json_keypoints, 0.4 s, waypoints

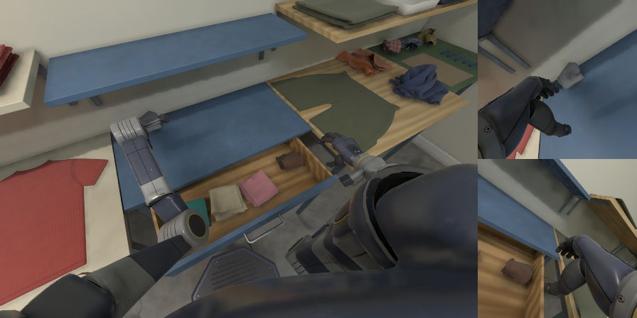R 372 -454 892, 47 -1 -89, 89 0 47, 72, tips 15 3 124, 21 90 125, 4 91 125, -12 91 121, -28 93 108. L 648 187 902, 20 7 -98, -93 -29 -21, 76, tips 15 -1 125, 21 -92 126, 4 -93 125, -12 -93 121, -27 -94 107. Base. Head -18 56. Camera 101 -23 1431, 53 -17 -83, -31 -95 0
{"right": {"points": [315.8, -453.5, 998.6, 330.9, -454.1, 870.9, 412.5, -454.5, 913.9], "thumb": [15.1, 3.2, 124.2], "index": [21.1, 90.1, 125.1], "middle": [4.1, 90.6, 125.2], "ring": [-12.4, 90.6, 121.5], "little": [-27.9, 92.5, 108.1]}, "left": {"points": [624.7, 178.8, 1018.9, 603.5, 172.6, 891.5, 693.4, 201.0, 911.7], "thumb": [14.6, -0.9, 124.5], "index": [21.2, -92.1, 125.5], "middle": [3.9, -92.6, 125.5], "ring": [-12.3, -92.8, 121.4], "little": [-27.3, -94.0, 107.4]}, "base": [0.0, 0.0, 0.000], "head": [-0.315, 0.976]}

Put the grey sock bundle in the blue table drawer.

{"right": {"points": [315.9, -453.5, 998.6, 330.8, -454.2, 870.9, 412.6, -454.5, 913.9], "thumb": [15.1, 2.6, 124.3], "index": [21.1, 90.3, 124.9], "middle": [4.1, 90.5, 125.2], "ring": [-12.6, 91.0, 121.1], "little": [-28.7, 92.5, 108.6]}, "left": {"points": [609.8, 224.4, 1019.0, 589.0, 216.8, 891.6, 676.5, 251.7, 911.6], "thumb": [14.7, -1.0, 124.6], "index": [21.2, -92.2, 125.5], "middle": [4.0, -92.8, 125.5], "ring": [-12.2, -92.6, 121.1], "little": [-27.3, -94.2, 107.4]}, "base": [0.0, 0.0, -0.073], "head": [-0.312, 0.975]}
